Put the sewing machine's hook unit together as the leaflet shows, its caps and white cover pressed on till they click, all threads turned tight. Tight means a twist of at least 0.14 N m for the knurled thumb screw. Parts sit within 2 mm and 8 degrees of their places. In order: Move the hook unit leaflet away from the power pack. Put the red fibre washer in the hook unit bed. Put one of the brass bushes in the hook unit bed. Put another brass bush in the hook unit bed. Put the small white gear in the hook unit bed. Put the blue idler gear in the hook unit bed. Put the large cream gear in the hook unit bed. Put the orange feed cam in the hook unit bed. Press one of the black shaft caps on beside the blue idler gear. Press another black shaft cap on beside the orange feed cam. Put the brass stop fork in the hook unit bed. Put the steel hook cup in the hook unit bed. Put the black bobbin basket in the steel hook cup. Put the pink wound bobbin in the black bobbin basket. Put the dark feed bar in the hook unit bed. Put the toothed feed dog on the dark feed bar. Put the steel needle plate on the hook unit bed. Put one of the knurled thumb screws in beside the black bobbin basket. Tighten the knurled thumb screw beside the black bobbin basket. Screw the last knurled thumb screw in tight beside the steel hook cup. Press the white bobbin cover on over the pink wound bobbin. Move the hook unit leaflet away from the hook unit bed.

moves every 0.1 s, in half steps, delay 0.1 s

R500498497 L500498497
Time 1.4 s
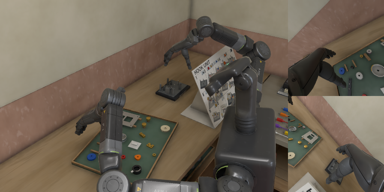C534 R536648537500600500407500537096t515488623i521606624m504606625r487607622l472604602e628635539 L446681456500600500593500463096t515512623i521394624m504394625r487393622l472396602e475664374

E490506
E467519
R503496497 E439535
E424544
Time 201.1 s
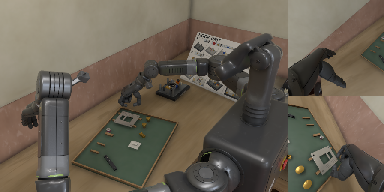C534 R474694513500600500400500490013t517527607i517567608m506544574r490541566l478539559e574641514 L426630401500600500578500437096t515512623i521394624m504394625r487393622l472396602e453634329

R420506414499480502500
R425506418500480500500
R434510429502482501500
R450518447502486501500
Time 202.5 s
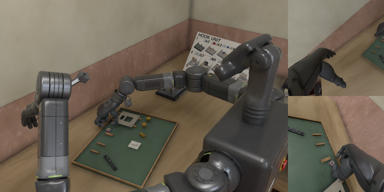C534 R453702491500600500404500473013t517527607i517567608m506544574r490541566l478539559e553646502 L426630401500600500578500437096t515512623i521394624m504394625r487393622l472396602e453634329

hold
hold
R503508500
R503520500
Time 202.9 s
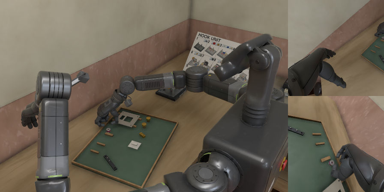C534 R453702491500600500404500473013t517527607i517567608m506544574r490541566l478539559e553647502 L426630401500600500578500437096t515512623i521394624m504394625r487393622l472396602e453634329

R503526500
R503524500
R503520500
R503516500
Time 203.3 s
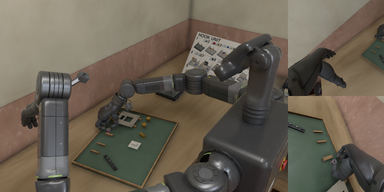C534 R453707491500600500404500473013t517527607i517567608m506544574r490541566l478539559e553650501 L426630401500600500578500437096t515512623i521394624m504394625r487393622l472396602e453634329

hold
R503502500
hold
Rt500505500i500495500
hold
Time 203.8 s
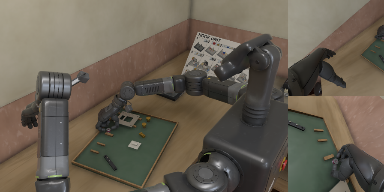C534 R453709491500600500404500473013t517527607i517567608m506544574r490541566l478539559e553650501 L426630401500600500578500437096t515512623i521394624m504394625r487393622l472396602e453634329

Rt501504500i501495500
Ri501495500
Rt500498499i500499499
Rt500501498i500497498m500500498r500500498l501500499
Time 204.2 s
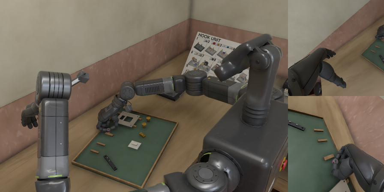C534 R453709491500600500404500473007t517530607i518562608m506544574r490541566l478539559e553650501 L426630401500600500578500437096t515512623i521394624m504394625r487393622l472396602e453634329

Rm500500497r500500497l501500497
Rt501504499i501497499m500500497
Rm500500497r500500497l501500497
Rt500503499i500496499m500500497r500500497
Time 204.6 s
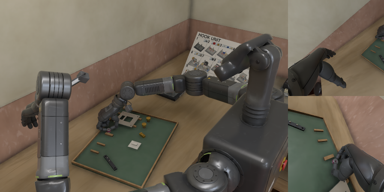C534 R453708491500600500404500473006t518531606i518562607m507544571r490541562l479539556e553650501 L426630401500600500578500437096t515512623i521394624m504394625r487393622l472396602e453634329

Ri500496499m500500497l500500498
R503496500m500500497r500500497l500500498
R503480500e499484502
R503458503m500500497r500501498l500501499e502474507
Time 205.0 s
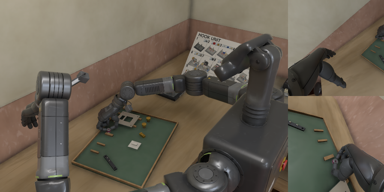C534 R453708491500600500404500473006t518531606i518562608m507544567r490540559l479539554e553649501 L426630401500600500578500437096t515512623i521394624m504394625r487393622l472396602e453634329

R514436514e515464517
R530430527500502500500
R550444549499514502500m500501499r500501499l500501499
R566470564498524499500
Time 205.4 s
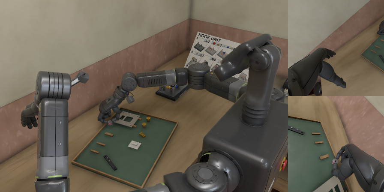C534 R457696496500600500403500475006t518531606i518562608m507544565r490541558l478541553e558643507 L426630401500600500578500437096t515512623i521394624m504394625r487393622l472396602e453634329

R578486579500530500500
R582490583500530500500e582484541
R585490585500530500500e586484537
R587490586498528499500e584486530
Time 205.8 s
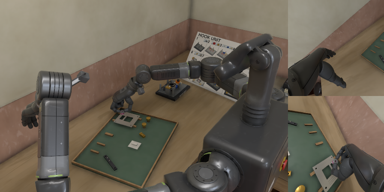C534 R471694509500600500400500493007t518531606i518562608m507545564r490542558l478541552e571641513 L426630401500600500578500437096t515512623i521394624m504394625r487393622l472396602e453634329

R585490585500528500500e583490524
R586490588500528500500e580490519
R586490588500528500500
R584488587498528499500
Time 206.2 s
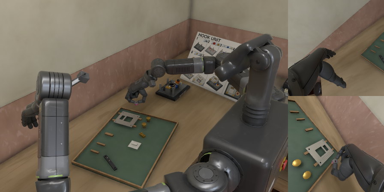C534 R489692529499600500401500515007t518531606i518562608m507545564r490542558l478541552e591638519 L426630401500600500578500437096t515512623i521394624m504394625r487393622l472396602e453634329

R587490586498528499500
R585490585500528500500
R587492586501528498500e561490501
R584490584501528498500
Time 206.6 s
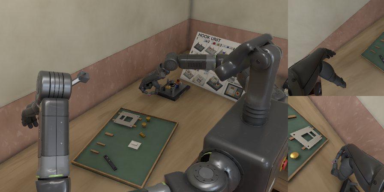C534 R504691544500600499405500531007t518531606i518562608m507545564r490542558l478541552e602638520 L426630401500600500578500437096t515512623i521394624m504394625r487393622l472396602e453634329

R585488585500530500500
R585490585500530500500
R585492585500528500500
R582490583501526498500
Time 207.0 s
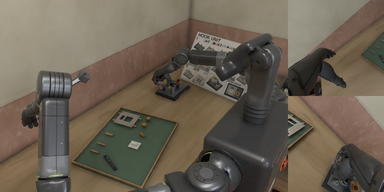C534 R522690562500600499414500551007t518531606i518562608m507545564r490542558l478541552e615637519 L426630402500600500578500437096t515512623i521394624m504394625r487393622l472396602e453634329

R571494574501526498500e528494494
R555504555500522500500e518494497
R535520533
R520530516
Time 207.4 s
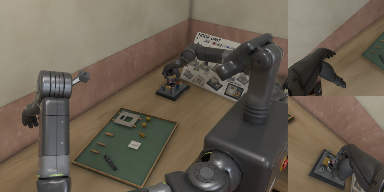C534 R533691574500600499422500563007t518531606i518562608m507545564r490542558l478541552e619636518 L426630402500600500578500437096t515512623i521394624m504394625r487393622l472396602e453634329

R507522504501500498500
hold
hold
hold
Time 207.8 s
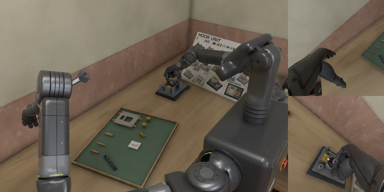C534 R534694575500600500422501563007t518531606i518562608m507545564r490542558l478541552e619637518 L426630402500600500578500437096t515512623i521394624m504394625r487393622l472396602e453634329

hold
hold
R500498497
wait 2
R500498497497500510500
R500498497495500519500
hold
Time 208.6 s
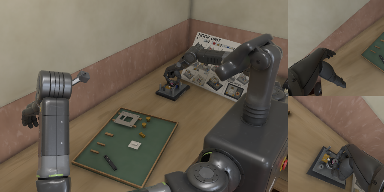C534 R534694575499600499422500563007t518531606i518562608m507545564r490542558l478541552e619638518 L426630402500600500578500437096t515512623i521394624m504394625r487393622l472396602e453634329

R501496498499500507500
hold
hold
hold
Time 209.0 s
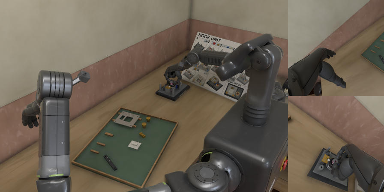C534 R534694575492600497422495563007t518531606i518562608m507545564r490542558l478541552e621638518 L426630402500600500578500437096t515512623i521394624m504394625r487393622l472396602e453634329

R503498497496500502500
R504502498491500505500
R503506500489500507500
R501508498
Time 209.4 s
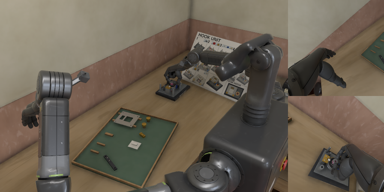C534 R534695575489599493422496563007t518531606i518562608m507545564r490542558l478541552e621639518 L426630402500600500578500437096t515512623i521394624m504394625r487393622l472396602e453634329

R500508497
R501508498
R501506498t499502499i501495498
hold
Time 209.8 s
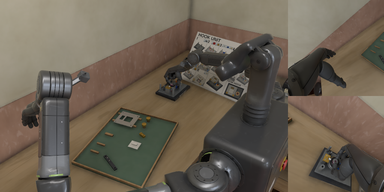C534 R534697575488599492423496563007t518531607i518562608m507545564r490542558l478541552e621640518 L426630402500600500578500437096t515512623i521394624m504394625r487393622l472396602e453634329

hold
hold
Rt500501499i501498499
Rt501500500i499500500
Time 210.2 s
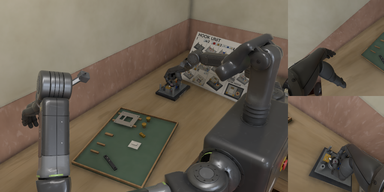C534 R534697574488599492422496563007t517531607i518561608m507545564r490542558l478541552e621640518 L426630402500600500578500437096t515512623i521394624m504394625r487393622l472396602e453634329

Rt500499500i500501500
Rt500498500i500502500
Rt500497500i500503500
Rt500498500
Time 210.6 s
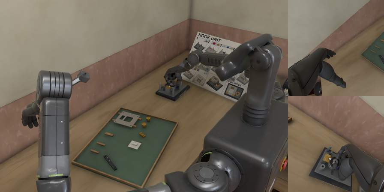C534 R534697574488599492422496563009t517530607i518563608m507545564r490542558l478541552e621640518 L426630402500600500578500437096t515512623i521394624m504394625r487393622l472396602e453634329

R501486498
R500466497
R493450487500508500500t500501500m500499503r500500502l500500502
R484452469498520499500m500499506r500497503
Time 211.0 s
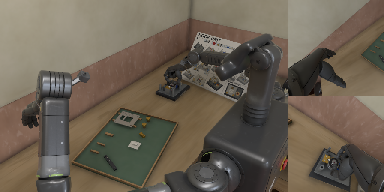C534 R533692574488599492424496564011t517528607i518565608m507545565r490542558l478541553e621639518 L426630402500600500578500437096t515512623i521394624m504394625r487393622l472396602e453634329

R471466443497534495500m500500506r500499506l501498505
R458482425496548492500t500501500m500500506
R448492411499558492500l500500503
R443496405499564492500m500499503r500500502l500500502
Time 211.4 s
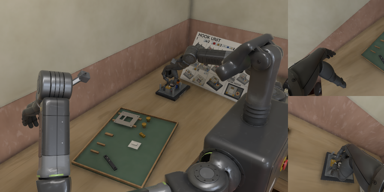C534 R526688561491599493445500583009t517529607i518565608m507544573r490541564l479539557e619636518 L426630402500600500578500437096t515512623i521394624m504394625r487393622l472396602e453634329

R442496401499568492500r500500502l500500502
R440496400500570490500
R442496401502570488500r500500501e374492503
R443498402502568488500e366492494
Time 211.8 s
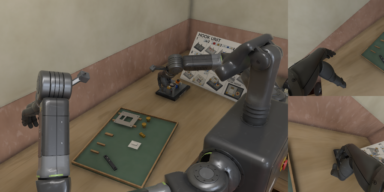C534 R515688542494600497488502599009t517530607i518565608m507543574r490541566l479539559e600635520 L426630402500600500578500437096t515512623i521394624m504394625r487393622l472396602e453634329

R451498411503560490500e373496484
R462498430502546491500e397502481
R474498453501532493500e424502482
R491500477
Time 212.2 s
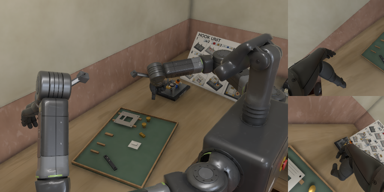C534 R507687529499600501520499598009t517530607i518565608m507543574r490541566l479539559e580635517 L426630401500600500578500437096t515512623i521394624m504394625r487393622l472396602e453634329

hold
R503498500
hold
hold
